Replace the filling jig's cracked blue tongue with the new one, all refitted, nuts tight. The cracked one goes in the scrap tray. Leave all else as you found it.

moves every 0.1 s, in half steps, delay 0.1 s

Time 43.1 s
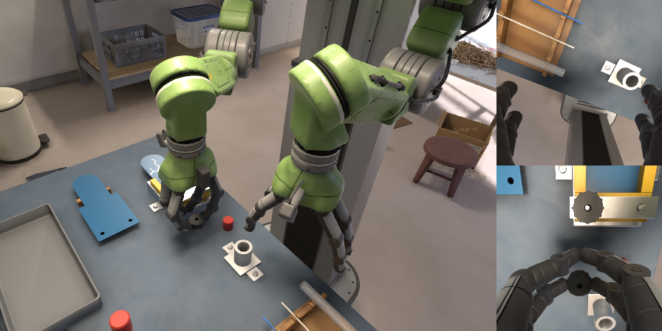C539 R481624371500600501577499564000t518495646i518508646m482519646r482480646e495575444 L525607347500600500412500548126t518574647i518426647m482426647r482574647e575566403

R500540503
R499524502
R500512500
hold
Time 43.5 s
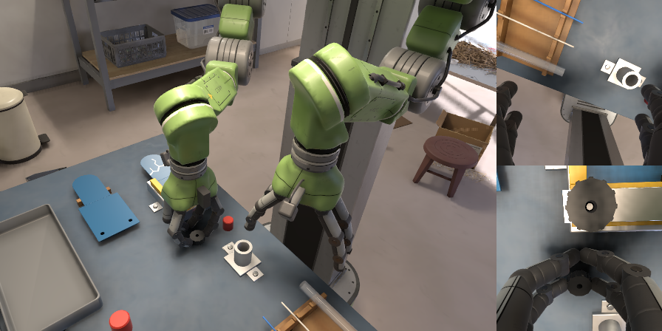C539 R481633370500600500578500563000t518495646i518508646m482519646r482480646e495579446 L525607348500600500412500548126t518574647i518426647m482426647r482574647e575566402

hold
hold
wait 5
Rt500499499i500499499m500497499r500503499
Rt500489501i500509501m500502500r500499500
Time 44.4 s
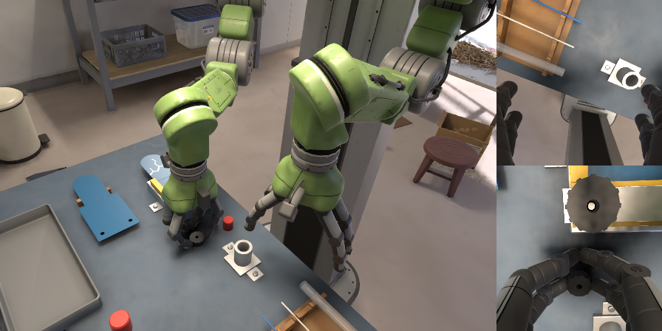C539 R481633370500600500577500563000t518495646i518508646m482519646r482480646e495580446 L525607347500600500412500548126t518574647i518426647m482426647r482574647e575566402

Rt500480501i500518501m500506500r500495500
Rt500481500i500519500m500507500r500495500
R500498503t500489500i500512500
hold
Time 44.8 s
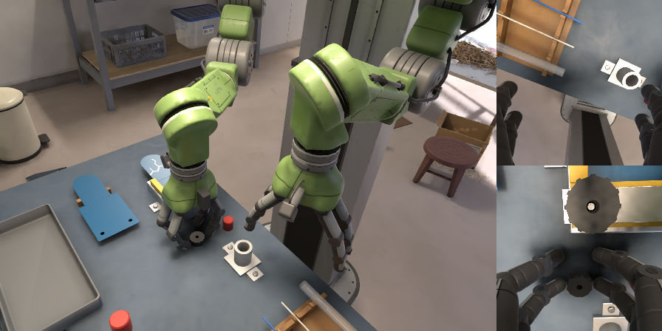C539 R481634370500600500577500563034t518475646i518524647m482525646r482476646e495580446 L525607347500600500412500548126t518574647i518426647m482426647r482574647e575566402

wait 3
Rt500501500i500499500
R502480501
R502452501
R500430503500508500500
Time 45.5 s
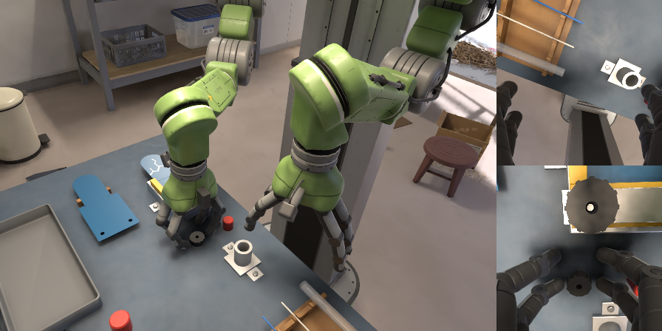C539 R481632370500600500577500563037t518474647i518526647m482526646r482474646e495579446 L525607347500600500412500548126t518574647i518426647m482426647r482574647e575566402

R498420506500518500500
R496434509500546500500
R492466514501580498500
R490490517501602498500
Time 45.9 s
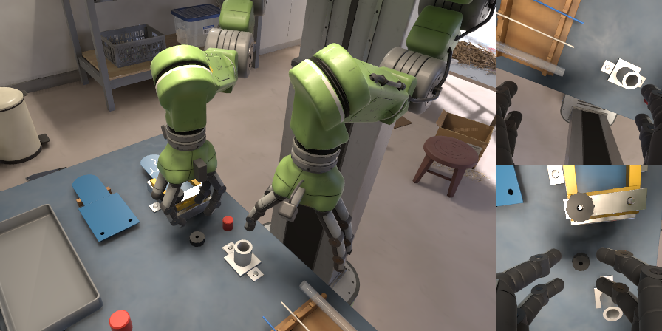C539 R480617371499600499587501550036t518474647i518526647m482526646r482474646e495574445 L525607347500600500412500548126t518574647i518426647m482426647r482574647e575566403

R489498519500608500500
R489498519500608500500e499506512
R490500520500608500500e499498514
R490500520500608500500e499498514
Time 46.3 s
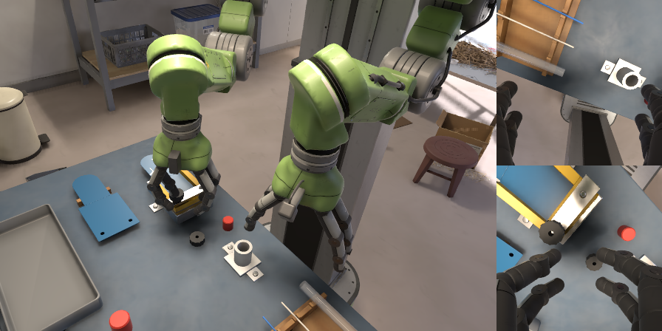C539 R478616375500600500597500476036t518474647i518526647m482526646r482474646e494577447 L525607347500600500412500548126t518574647i518426647m482426647r482574647e575566402

R490500520500610500500e501498513
R489498519500610500500
R490498517500610500500
R490500517500608500500
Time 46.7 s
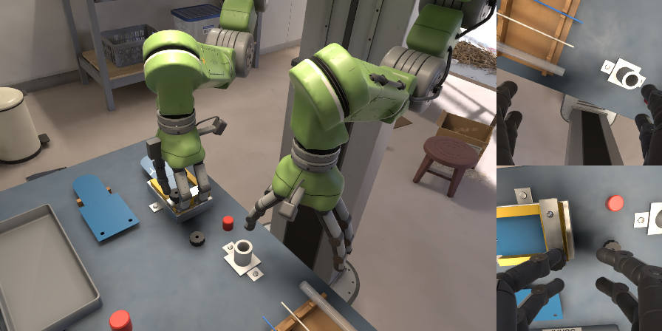C539 R476616379500600500551500414036t518474647i518526647m482526646r482474646e495577450 L525607348500600500412500548126t518574647i518426647m482426647r482574647e575565403

R489500519500608500500
R489500519500608500500
R489498519500608500500
R493498517500596500500
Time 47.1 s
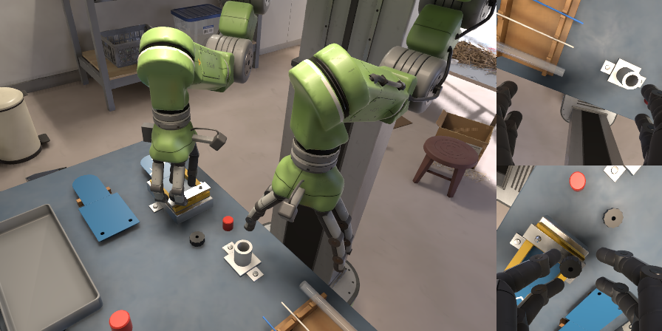C539 R473616382500600500474500403036t518474647i518526647m482526646r482474646e494581451 L525607347500600500412500548126t518574647i518426647m482426647r482574647e575565403

R494500515500576500500
R496500509499550502500
hold
R502498501500504500500
